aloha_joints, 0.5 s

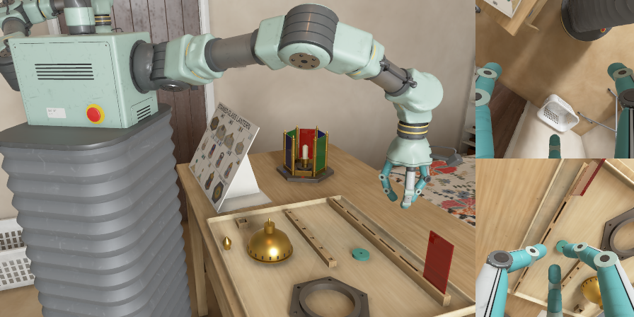R joints 64 121 -102 77 -86 71 -11, 27 -758 966, 1 0 -100, -49 87 -1, 26, tips 0 -21 146, 18 10 147, -18 10 147. L joints 117 43 -91 113 -106 120 -137, 410 188 1204, 0 0 -100, -98 -22 0, 142, tips 0 82 147, 71 -41 147, -71 -41 147. Torso joints 436. Base. Camera -814 -596 1371, 90 24 -35, 24 -97 -4
[2.046, 0.747, -1.596, 1.978, -1.849, 2.103, -2.385, 1.00, 0.000, 0.082, 0.147, 0.071, -0.041, 0.147, -0.071, -0.041, 0.147, 1.111, 2.121, -1.773, 1.352, -1.494, 1.235, -0.194, 0.18, 0.000, -0.021, 0.146, 0.018, 0.010, 0.147, -0.018, 0.010, 0.147, 0.436, 0.000, 0.000, 0.000]

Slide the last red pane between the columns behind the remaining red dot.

[2.046, 0.747, -1.597, 1.977, -1.849, 2.103, -2.387, 1.00, 0.000, 0.082, 0.147, 0.071, -0.041, 0.147, -0.071, -0.041, 0.147, 1.282, 2.042, -2.033, 0.847, -1.332, 1.360, -0.695, 0.18, 0.000, -0.021, 0.147, 0.018, 0.010, 0.147, -0.018, 0.010, 0.147, 0.436, 0.000, 0.000, 0.000]
